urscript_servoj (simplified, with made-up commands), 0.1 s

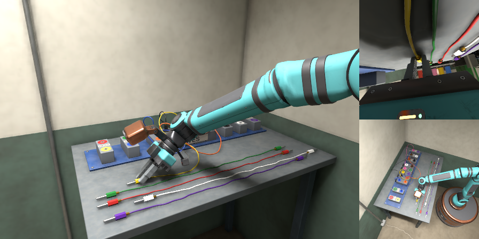R joints -12 6 115 55 60 -105, 660 283 16, 4 73 -68, -100 5 0, 14. Base. Camera 8 513 452, 82 -47 -32, -50 -87 0
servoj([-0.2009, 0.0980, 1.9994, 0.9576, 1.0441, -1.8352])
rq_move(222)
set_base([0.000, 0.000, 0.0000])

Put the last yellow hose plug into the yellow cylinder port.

servoj([-0.2008, 0.0966, 1.9892, 0.9355, 1.0544, -1.8217])
rq_move(255)
set_base([0.000, 0.000, 0.0001])
